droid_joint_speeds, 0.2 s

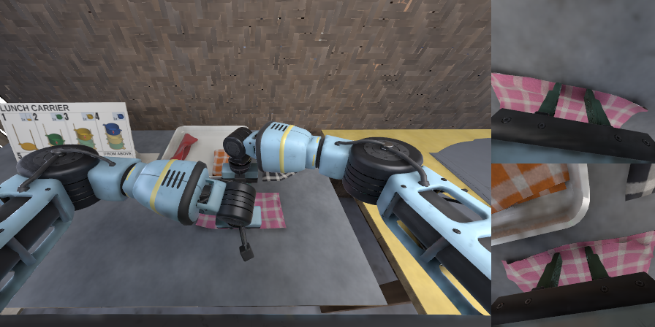R joints 110 3 -100 65 95 -81 -118, 528 18 815, -14 0 -99, 1 -100 0, 41. L joints 108 17 -102 114 64 -83 102, 411 18 815, 22 0 -98, -1 100 0, 42. Torso joints 402. Base. Head 0 46. Camera 196 0 1308, 70 0 -72, 0 -100 0

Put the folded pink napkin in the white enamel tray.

[0.00, 0.00, 0.00, 0.01, 0.00, 0.00, 0.00, 0.62, 0.00, 0.00, 0.01, -0.02, 0.02, 0.00, -0.02, 0.62, 0.000, 0.000, 0.000, 0.00, 0.00, 0.00]
